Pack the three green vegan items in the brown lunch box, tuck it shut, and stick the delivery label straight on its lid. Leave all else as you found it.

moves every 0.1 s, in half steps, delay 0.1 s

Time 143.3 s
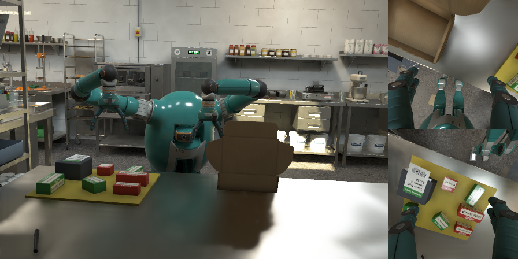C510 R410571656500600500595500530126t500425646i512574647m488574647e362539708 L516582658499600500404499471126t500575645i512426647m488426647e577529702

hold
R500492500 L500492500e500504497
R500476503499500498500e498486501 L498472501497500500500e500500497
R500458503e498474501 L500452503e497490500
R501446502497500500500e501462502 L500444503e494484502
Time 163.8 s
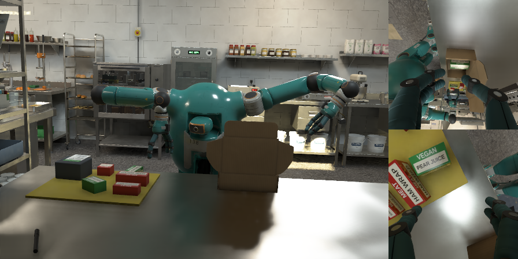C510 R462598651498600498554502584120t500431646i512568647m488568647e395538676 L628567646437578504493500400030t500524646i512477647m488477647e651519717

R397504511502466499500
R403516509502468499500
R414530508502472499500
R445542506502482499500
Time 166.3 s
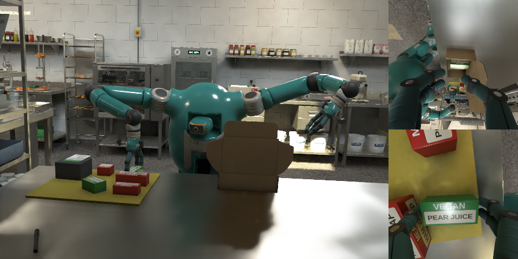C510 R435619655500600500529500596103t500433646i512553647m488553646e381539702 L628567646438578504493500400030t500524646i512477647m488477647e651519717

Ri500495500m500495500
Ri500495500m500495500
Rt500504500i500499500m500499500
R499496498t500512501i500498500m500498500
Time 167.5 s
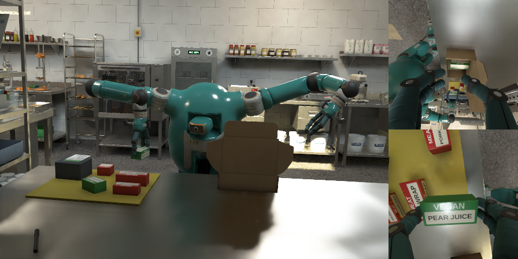C510 R444595656500600500527500596093t500438645i512548647m488548647e383532698 L628567646438578504493500400030t500524646i512477647m488477647e651519717

R608490505501496502500
R608496505500496500500
R609500507499496498500
R608500508499494498500
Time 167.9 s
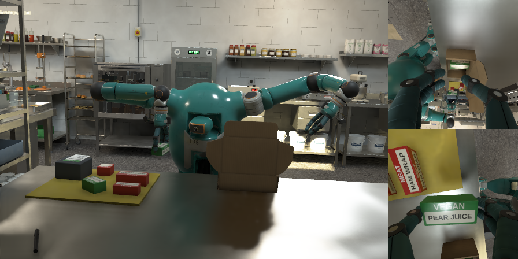C510 R468591656499600500524500597093t500438645i512548647m488548647e396535676 L628567646438578504493500400030t500524646i512477647m488477647e651518717

R608500508
R609500507500496500500
R609500507500496500500e611496441
R611498506500496500500e611494451
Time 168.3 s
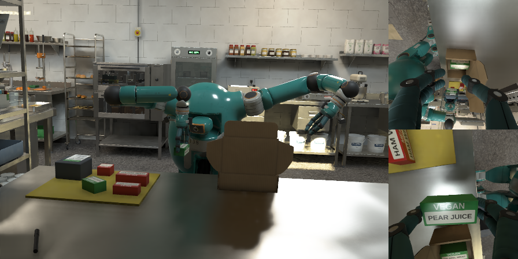C510 R491591657499600500521500598093t500438645i512548647m488548647e417537658 L628567646438578504493500400030t500524646i512477647m488477647e651518717

R611498503500496497500e612496463
R610500501500494497500e609498473
R608500495499494498500
R609500490
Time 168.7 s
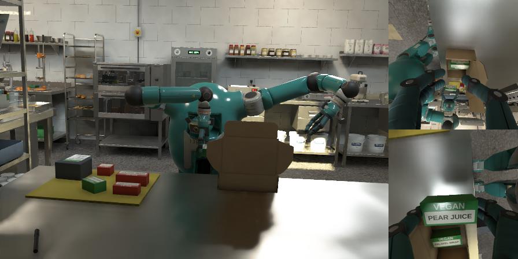C510 R515591658500600500518500598093t500438645i512548647m488548647e442536649 L628567646438578505492500400030t500524646i512477647m488477647e651519717

R609498483499496498500
R606498479500494500500
R606500472
R604500466499496498500
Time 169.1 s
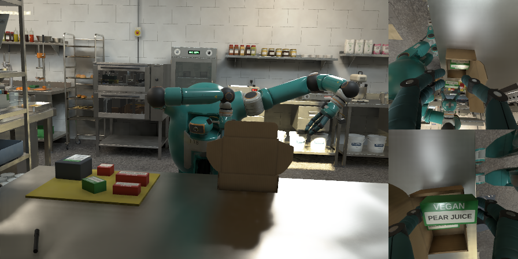C510 R538591654499600500514500599093t500438645i512548647m488548647e465536647 L628567646438578504493500400030t500524646i512477647m488477647e651519717

R603500462499496498500e596496526
R602498460499496498500e598494535
R597498459499496498500e598498542
R591498461499496498500e595502552
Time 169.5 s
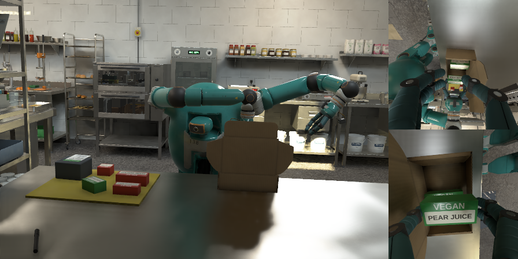C510 R561591646499600501512499599093t500438645i512548647m488548647e487536653 L628567646438578504493500400030t500524646i512477647m488477647e651519717

R574504469498496497500
R552510477
R529508486
R511502495
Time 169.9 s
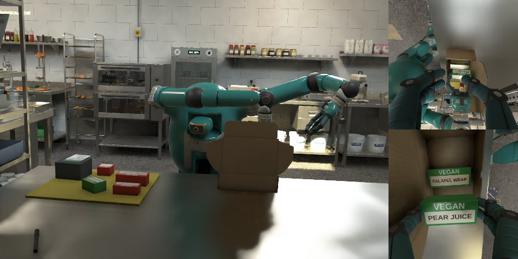C510 R576593639500600501509499600093t500438645i512548647m488548647e506538663 L628567646438578504493500400030t500524646i512477647m488477647e651519717

hold
hold
R504522502
R511548505500498500500
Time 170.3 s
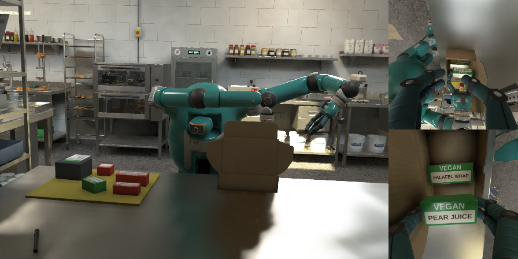C510 R578593638500600500509500600093t500438645i512548647m488548647e508538664 L628567646438578504493500400030t500524646i512477647m488477647e651519717

R509568506
R504574502
R500578500
R500574500
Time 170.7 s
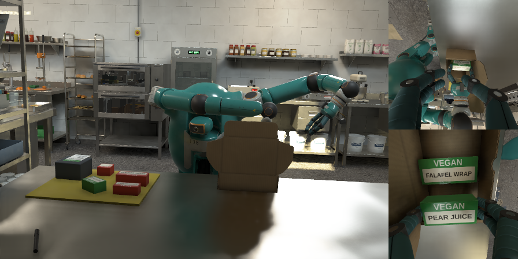C510 R579606639500600500508500600093t500438645i512548647m488548647e509546665 L628567646438578504493500400030t500524646i512477647m488477647e651519717

R500560500
R501542502t500509501i500493500m500493500
R500522500t500503501i500498500m500498500
Rt500499500i500501500m500501500
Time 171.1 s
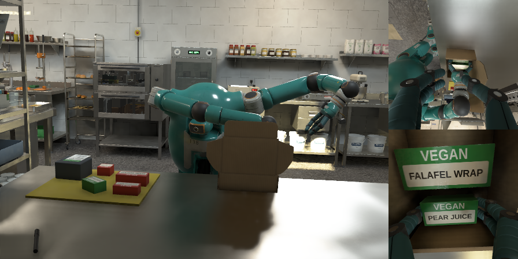C510 R579620639500600500508500600093t500438645i512549647m488548647e510553666 L628567646438578504493500400030t500524646i512477647m488477647e651519717

Rt500498500i500502500m500502500
Rt500497500i500503500m500503500
Rt500497500i500504500m500504500
Rt500495500i500511500m500511500
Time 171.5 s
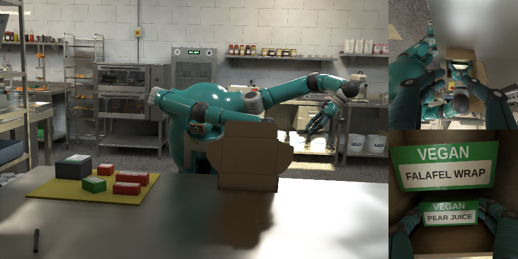C510 R579621639500600500508500600099t500434645i512551646m488551646e510554666 L628567646438578504493500400030t500524646i512477647m488477647e651519717

Rt500499500
Rt500503501
Rt500505501i500502500m500502500
Rt500505500
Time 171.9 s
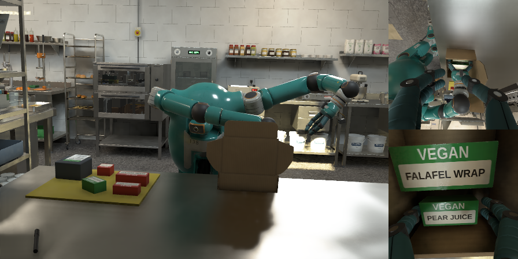C510 R579621639500600500508500600111t500433645i512561647m488561647e510554666 L628567646438578504493500400030t500524646i512477647m488477647e651519717

R500500497t500503500
Rt500502500
R500500497
R499500496
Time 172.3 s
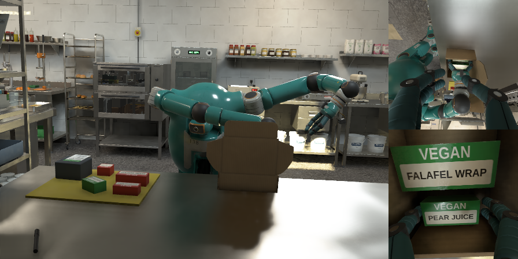C510 R579621638500600500508500600107t500437645i512562647m488561647e511554667 L628567646438578504493500400030t500524646i512477647m488477647e651519717

hold
hold
R499474498e499478496
R497446500500502500500e492462489
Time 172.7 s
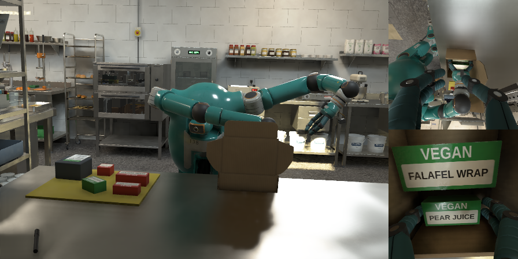C510 R579620638500600500508500600107t500438646i512562647m488561647e511554667 L628567646438578504493500400030t500524646i512477647m488477647e651519717

R485422503500506500500e474452474
R469414508500510500500i500499500e455448461
R445424516500520500500t500504501i500496501m500497501e428452449
R425448523501528502500t500501500i500499500m500499500e410468444
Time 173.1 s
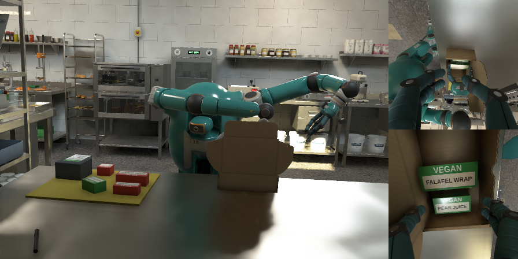C510 R575603639500600499514501599106t500438646i512561647m488561647e505544662 L628567646438578504493500400030t500524646i512477647m488477647e651518717

R408472527503534500500e399482447
R402488529503536500500e395490455
R398496527500538500500
R400504523501538502500
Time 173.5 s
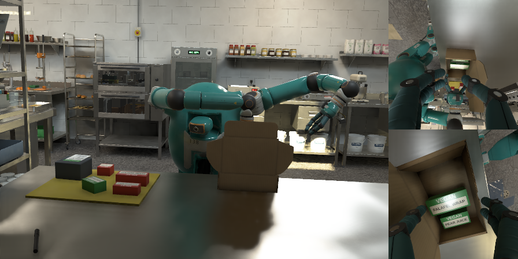C510 R555597646501600500538500592104t500439646i512560647m488560647e484539651 L628567646438578504493500400030t500524646i512477647m488477647e651518717

R400502516501538502500
R400502509503538500500
R398502500503538500500
R397502491501538502500e401494500
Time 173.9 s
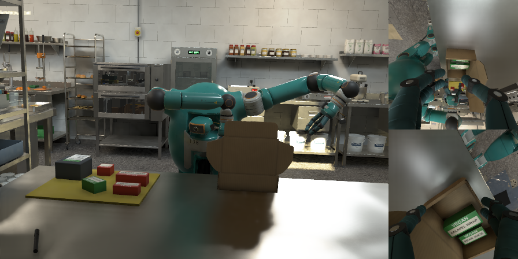C510 R534598649501600500563500578104t500439646i512560647m488560647e462539647 L628567646437578504493500400030t500524646i512477647m488477647e651518717

R400500481501536502500e401490508
R400500474501536502500
R400500469501536502500
R401500463501536502500
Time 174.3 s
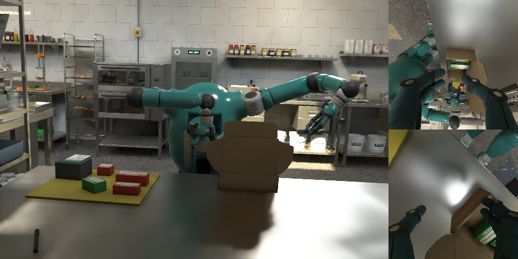C510 R512598645500600500581500558104t500439646i512560647m488560647e440538649 L628567646438578504493500400030t500524646i512477647m488477647e651519717

R402500460500536500500
R401500459500536500500
R401500459500536500500
R402500460501536502500e427490543
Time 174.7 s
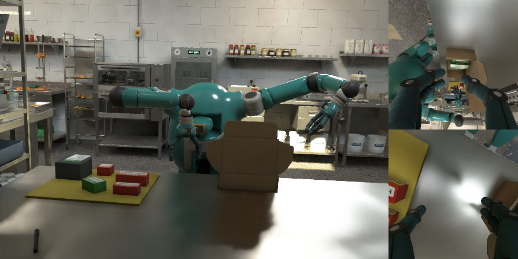C510 R490598637500600500594500534104t500439646i512560647m488560647e420538656 L628567646438578504493500400030t500524646i512477647m488477647e651519717

R403500459501536502500
R402500458498536501500
R402502458498534501500
R401500459500536500500
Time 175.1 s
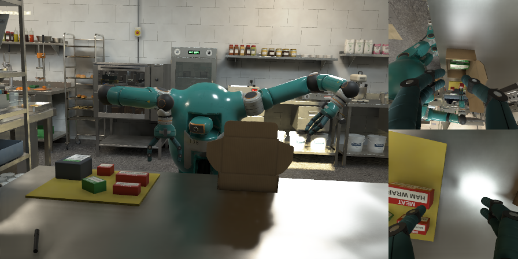C510 R468598629500600500600500508104t500439646i512560647m488560647e406537666 L628567646438578504493500400030t500524646i512477647m488477647e651518717

R402500460500536500500
R401500459500536500500
R402500458500534503500e476494528
R403500459500534503500e480492524
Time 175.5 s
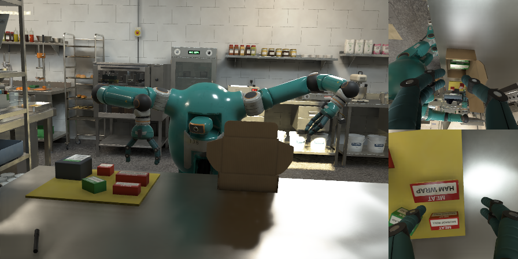C510 R446598621501600500598499481104t500439646i512560647m488560647e397537674 L628567646438578504493500400030t500524646i512477647m488477647e651518717

R403500459500536500500e482494523
R403500459500536500500
R399500457498536501500
R402500458498536501500
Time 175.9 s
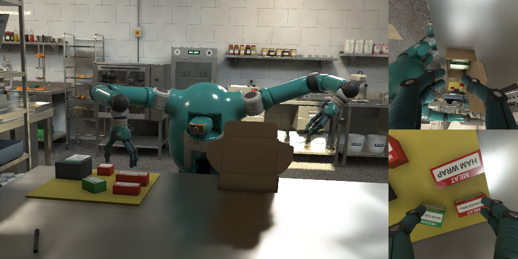C510 R425598613500600501590500456104t500439646i512560647m488560647e393536679 L628567646438578504493500400030t500524646i512477647m488477647e651519717

R407510461498534501500
R415522465501530502500
R443536477501520502500
R475544489498510501500
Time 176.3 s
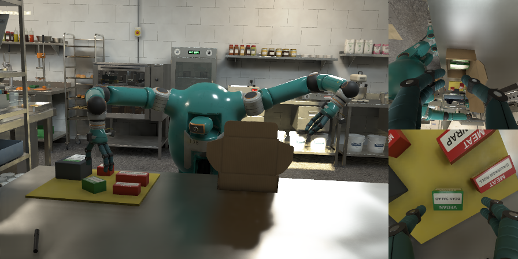C510 R405601605500600501577500436104t500439646i512560647m488560647e393539678 L628567646438578504493500400030t500524646i512477647m488477647e651519717

R495532496
hold
hold
R500500500
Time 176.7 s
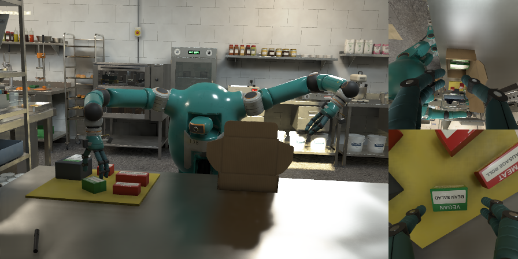C510 R404606604500600500575500434104t500439646i512560647m488560647e394542678 L628567646438578504493500400030t500524646i512477647m488477647e651519717

R498502501
R496514505
R495528511500502500500
R494538509e495508506
R496542505t500502500i500497500m500497500e498510501
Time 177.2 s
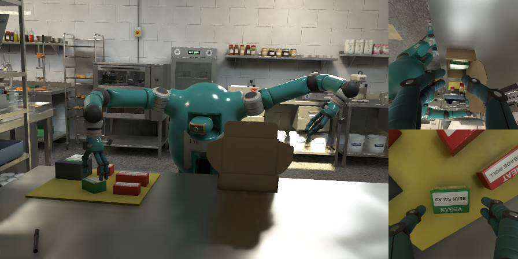C510 R403609606500600500575500433104t500439646i512560647m488560647e393543679 L628567646438578504493500400030t500524646i512477647m488477647e651519717

R500540500t500504500i500495500m500495500e502514496
R502536499i500495500
R500522500t500503500i500495500m500495500
Rt500502500i500495500m500495500
